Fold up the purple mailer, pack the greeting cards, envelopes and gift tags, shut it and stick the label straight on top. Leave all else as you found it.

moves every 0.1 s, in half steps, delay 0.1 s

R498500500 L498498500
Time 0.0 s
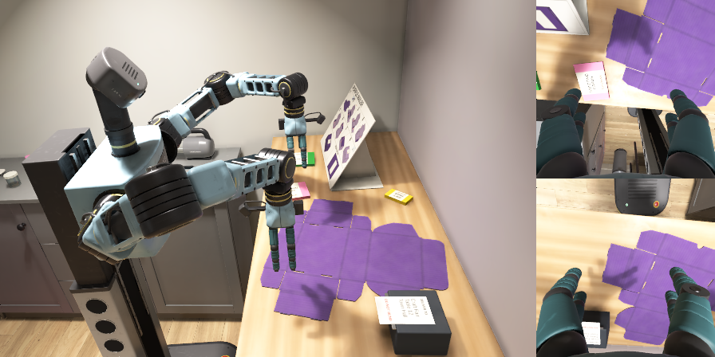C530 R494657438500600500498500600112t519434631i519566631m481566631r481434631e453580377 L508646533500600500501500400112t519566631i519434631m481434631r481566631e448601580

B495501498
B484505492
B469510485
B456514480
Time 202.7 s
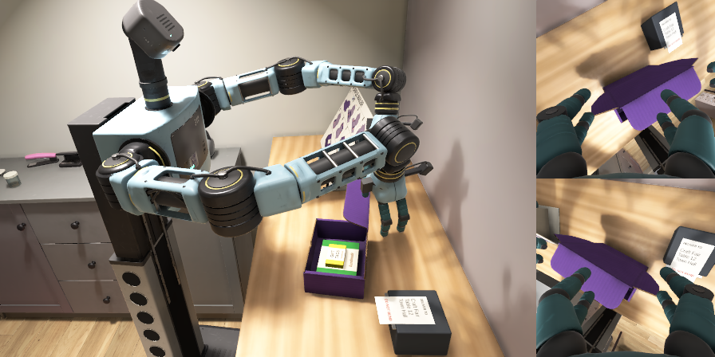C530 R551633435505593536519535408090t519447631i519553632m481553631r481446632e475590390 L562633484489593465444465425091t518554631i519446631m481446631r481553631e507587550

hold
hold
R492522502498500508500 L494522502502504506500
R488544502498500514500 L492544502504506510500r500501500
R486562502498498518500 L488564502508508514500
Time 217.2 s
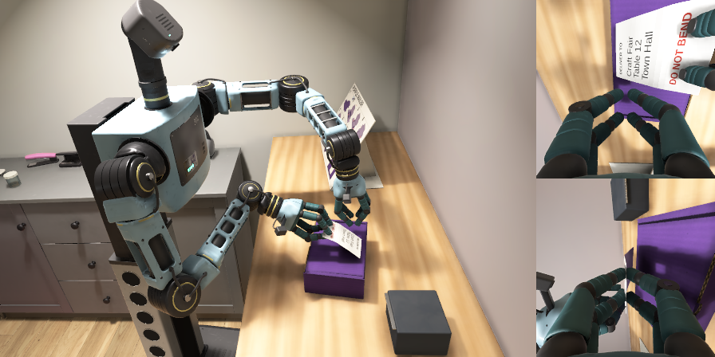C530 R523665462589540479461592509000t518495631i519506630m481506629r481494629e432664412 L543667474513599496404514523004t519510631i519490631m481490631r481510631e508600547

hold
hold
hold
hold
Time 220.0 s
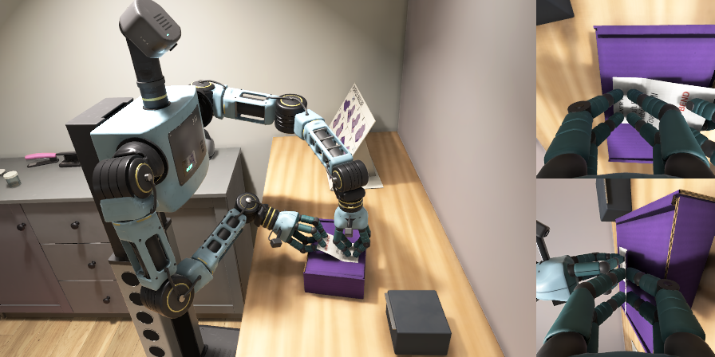C530 R519676463589541477461591510000t518494631i519506630m481506629r481494629e428664413 L539679458504600498403504524004t519509631i519489631m481490631r481509630e505609526

Lt500501501i500501500
Lt500502501m500500501
hold
Lr500503502
R504500498
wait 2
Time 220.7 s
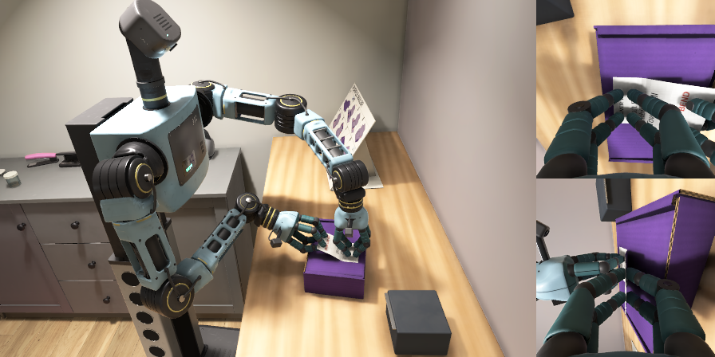C530 R519676463589541477461591510000t518494631i519506630m481506629r481494629e428665413 L539679458504600499403504524004t519509631i519490631m481490631r481509631e505609526

hold
R506496498 Lt499503501
R508490498t500507497i500490495m500494497r500506497 Lr500504502
R500488500t500502499i500497498m500498499r500502499 Li500501501
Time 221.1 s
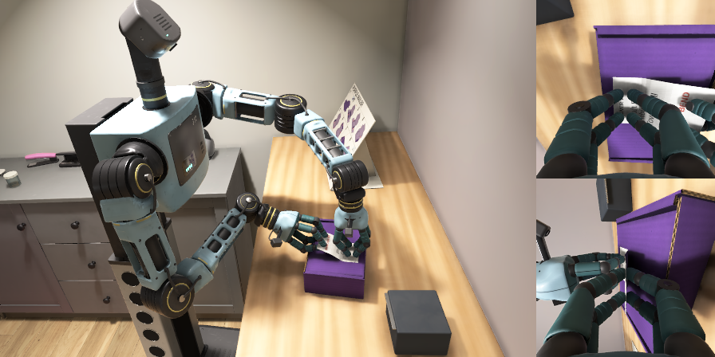C530 R519675463589540477461591510000t518494631i519506630m481506629r481494629e428665413 L539679458504600499403504524004t519509631i519490631m481490631r481509631e505609526

R490492502t500499500i500501500m500501500r500499500 Lm500499501
R482494504t500497500i500503500m500503500r500497500 Lr500504502
R476494507t500494500i500504500m500505500r500495500
R472492507t500489500i500508499m500512501r500488501
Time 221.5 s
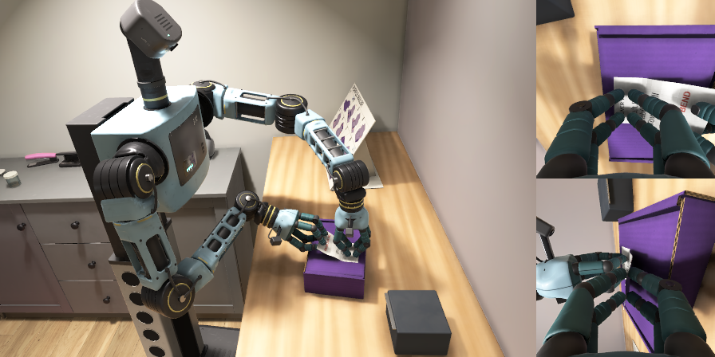C530 R519674463589541478461591510003t518493631i519512632m481509629r481492629e428665413 L539679458503600499403504524003t518511631i519491631m481491631r481510631e505608526

R468492507i500506497m500510501r500490501
R464490507i500503496m500506501r500494501 Lm500497502
R460490507r500498501 Lt500501501i500499501
R460488507i500496496m500500501 Li500498501
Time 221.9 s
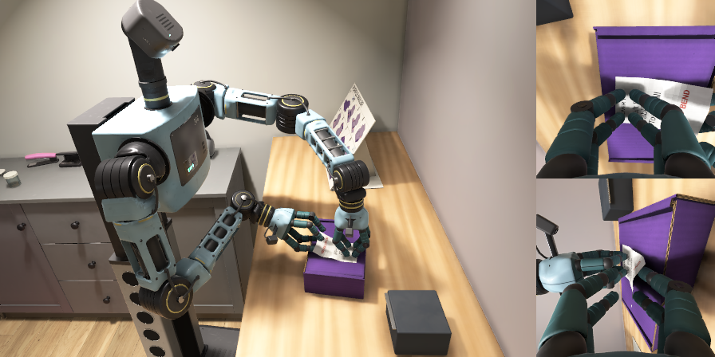C530 R516673464589540478461592510025t518483631i519524633m481518630r481482630e427665412 L539679458503600499403503524004t518513631i519492631m481492631r481512631e505608526

R466488507i500494496 Lt501499501i500497501
R476490507i500493496 Lt500498501i500498500m500497501r500500502
Rt500499500i500492496
Ri500491496 Lt500498500m500497500r500499501
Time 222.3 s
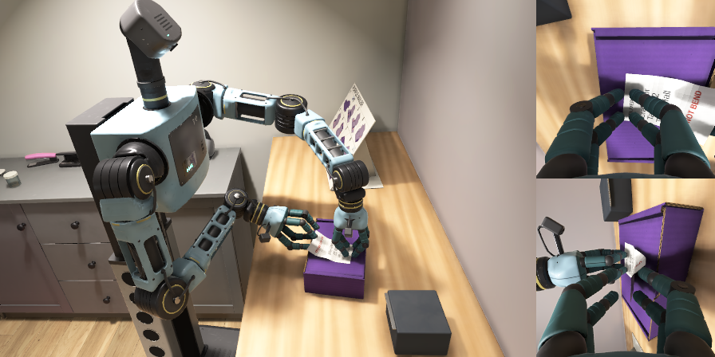C530 R512672465589540478462592510025t518483631i519524632m481518631r481482631e425665412 L538679458502600499403502525006t518512632i519490632m481490632r481513632e505609526

Ri500490496 Lm500497500r500498501
Ri500490496 Lt500497500
Lt500497500m500500499
Ri500494498 Lm500501500r500498501
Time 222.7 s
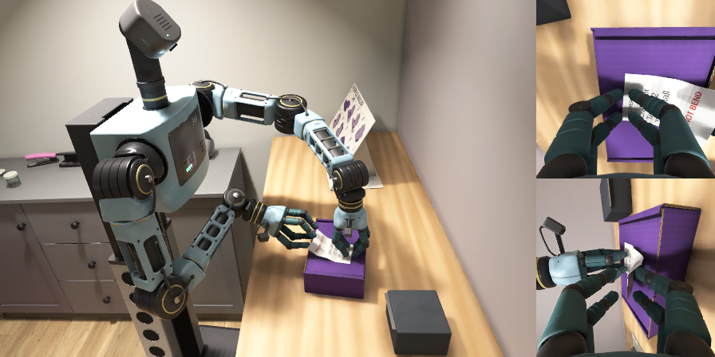C530 R511671465589540478461592510019t518482631i519517629m481518631r481482631e425665412 L538679458502600499403502524005t518511632i519489631m481488632r481511632e505609526

R498500502i500502502 L506524504m500502499r500499500
R500500500i500504503 L508526502t500499500
R496498502 Lm500501500
R496498500 Lt501500500
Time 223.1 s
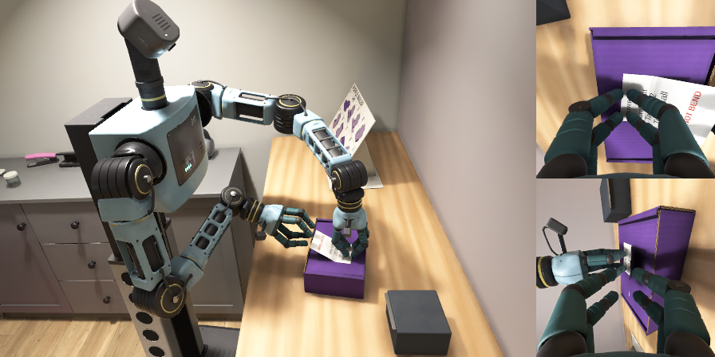C530 R510671465589540477461591510019t518482631i519517630m481518631r481482631e424665413 L538679458503600499403503524003t518509631i519489631m481489631r481509631e505609526

R496496502 Lt500501500i500501500
R496498500 Lr500501501
hold
R502500500
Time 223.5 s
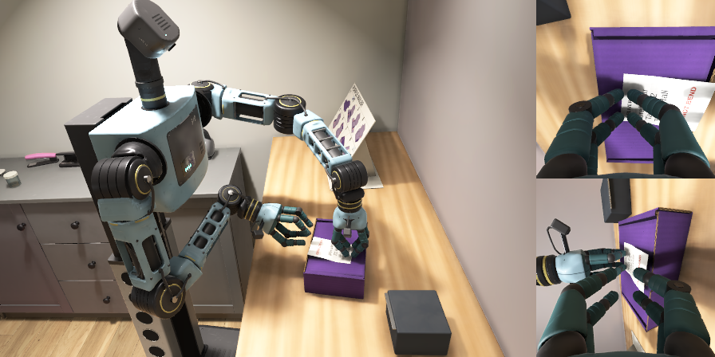C530 R508670465589540477461591510020t518482631i519518631m481518631r481482631e423665413 L538679458503600499403503524003t518510631i519490631m481490631r481510631e505609526

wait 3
Lt501501501r500500502
Li500499500
R506504500
R508506498
hold
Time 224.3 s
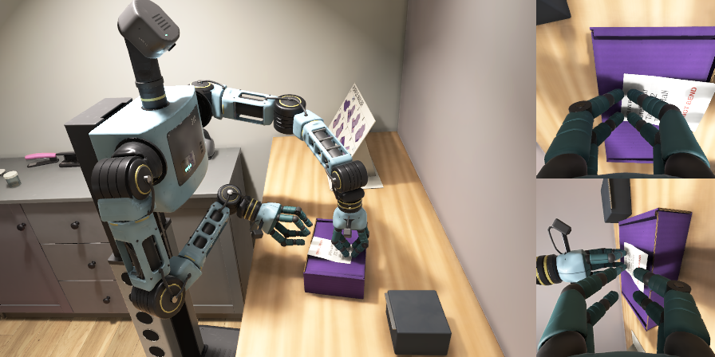C530 R508670466589540477461591510020t518482631i519518631m481518631r481482631e423665413 L538679458503600499403503524003t519509631i519490631m481490631r481510631e505609525

R508504498 Lm500499500
hold
R506502500 Lt500502501
hold
R506502498
R503502476502500508500 L506514502498504498500
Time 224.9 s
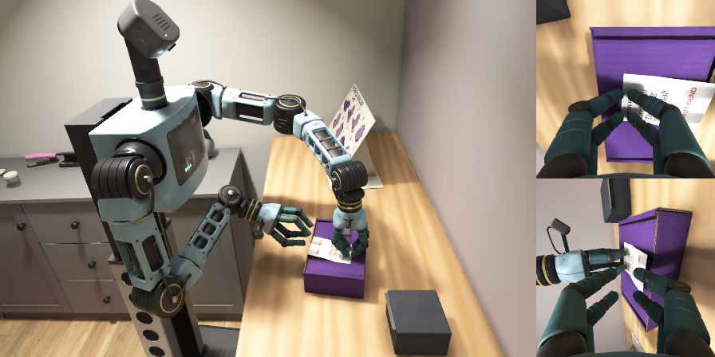C530 R508670465589540477461591510020t518482631i519518631m481518631r481482631e423665413 L538679458503600499403503524003t519509631i519490631m481490631r481510631e505609525

R501502446504500518500 L504498502498506498500
R508502418507498528500 L496490500500510498500
R522502405509498534500 L484486498500510498500
R538500411509498534500 L478494499t500499500
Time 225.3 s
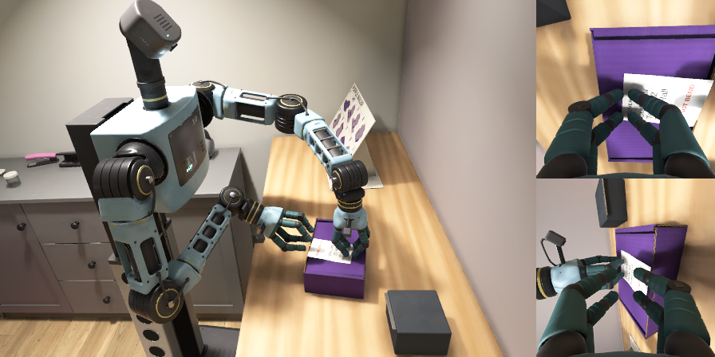C530 R509671458585548479454588512020t518482631i519518631m481518631r481482631e422664408 L538679458503600499404503527005t519511632i519490631m481489631r481511632e505608526

R548502425509498532500 L476506499498506500500r500500499
R547508449507498526500 L484514500
R537516467 Lr500500499
R522522484502500508500 Lr500500499
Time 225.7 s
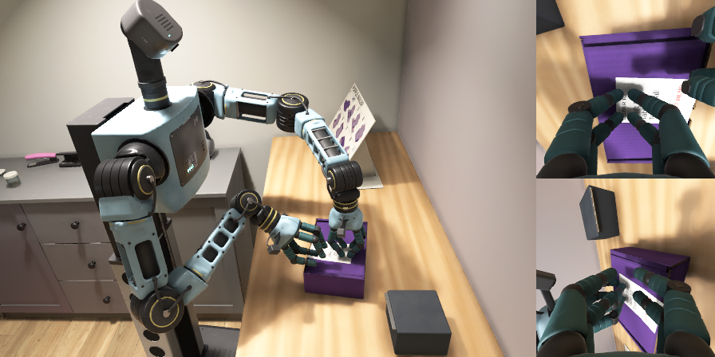C530 R516672445575564483438577515020t518482631i519518631m481518631r481482631e426662402 L535679457503600499405503530004t519510632i519490631m481489631r481510632e506608528

R512528494500500504500
R506530498 Lt500501500m500501500r500501500
R504530500
R502522500
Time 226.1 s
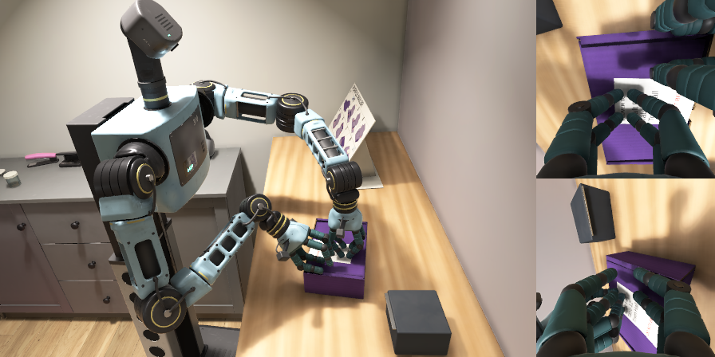C530 R519676443572567483435574516020t518482631i519518631m481518631r481482631e427661401 L535679457503600498405503531003t519509631i519490631m481489631r481510631e506608528

Ri500503501
Ri500506502
Ri500509503
R502506500i500510504m500503501
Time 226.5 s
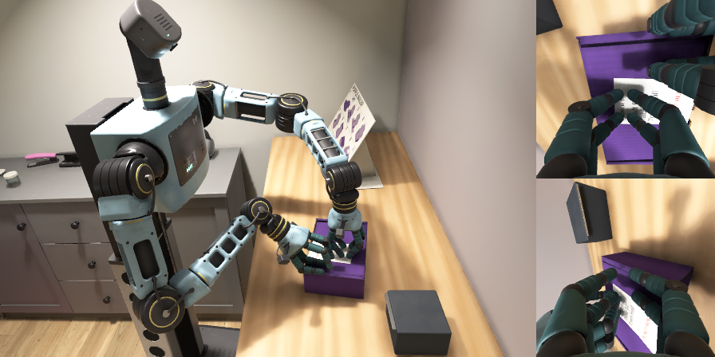C530 R519678443572567483435574516014t518482631i519512628m481516630r481482631e426661401 L535679457503600499405504531004t519510631i519490631m481490631r481510631e506608527

Ri500512504m500504501 Lr500501501
R502508500i500513504 Lt500502500
R500514502i500514505m500505501 L500510500
R500518502i500516505 L500512500
Ri500517506m500506502 L504512502500498500500t499501500
Ri500520506 L506512502t499500500
Ri500523506m500509502 L512512502500496500500t500501500
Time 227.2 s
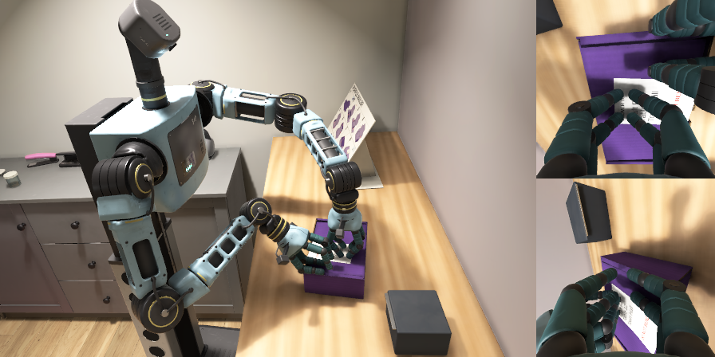C530 R518679443573567483435575516011t518482631i519509628m481514630r481482631e426661401 L535679457504600499405504530005t518511631i519490631m481490631r481509631e506608527

Ri500525506m500510503 L516512504500494500500t500497499i500505498m500505498r500495498
Ri500527506m500511503 L520512504500494500500t500494498i500510496m500509496r500490496
Ri500529506m500512503 L522512505500494500500t500492497i500512495m500511495r500487495
Ri500531506m500513503 L520510504500494500500i500508496
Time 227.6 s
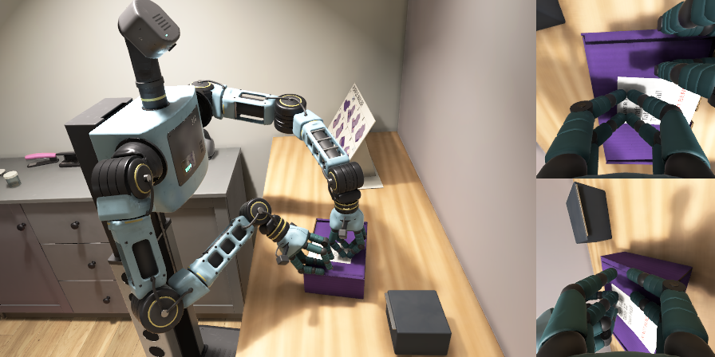C530 R518679443573566483435575516012t518482631i519509628m481514630r481482631e426661401 L536680457503600499404503528000t518508629i519495629m481494629r481506629e505609526

Ri500533506m500513503 L520510504500494500500t500496499i500505498m500507497r500493497
Ri500534506m500514504 L520510504500494500500t500497499i500504498m500506498r500494498
Ri500536505 L518510504500494500500m500505498
Ri500537505m500515503 L514510504t500498499i500503498m500504498r500495498
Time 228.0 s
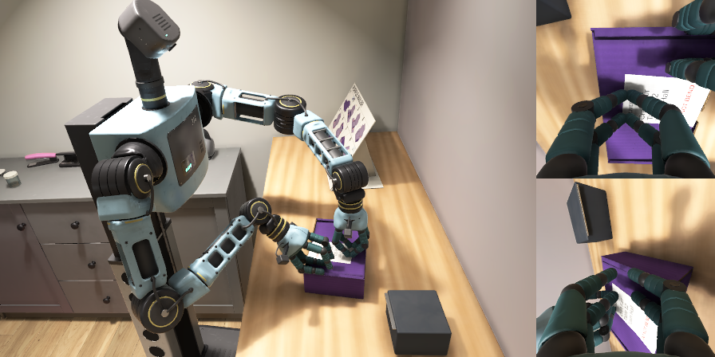C530 R519678443573566483436575516013t518482631i519511629m481515630r481482631e426661401 L539680458503600499403503525000t518508629i519495629m481494629r481506629e505609525

Ri500538504m500515503 Lt500498500i500503499
R502518500i500539504 Lr500496499
Ri500540504m500515503 Lr500495498
Ri500542503m500515503
Ri500543503m500516503 Li500503499m500504499r500496499
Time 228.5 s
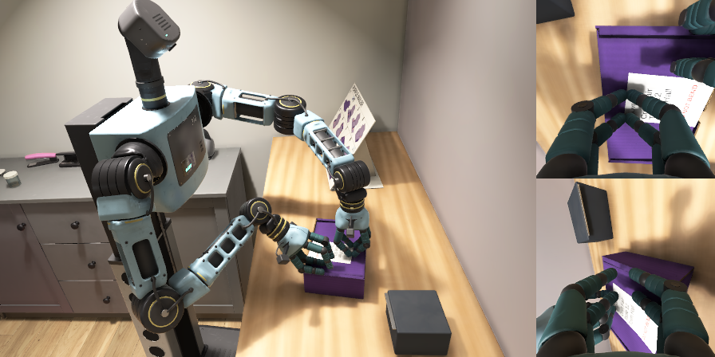C530 R519678443573566483436575516014t518482631i519512629m481516631r481482631e426661401 L539680458503600499403503523000t519508630i519495629m481494629r481506629e505609525

Ri500544503 L502494504t500498500i500502499m500503499r500497499
L496476508500498498500
Ri500545502m500516503 L494472514500480500500t500501500i500499500m500501500r500499500
L495478522498458502500t500503501i500496501m500497501r500503501
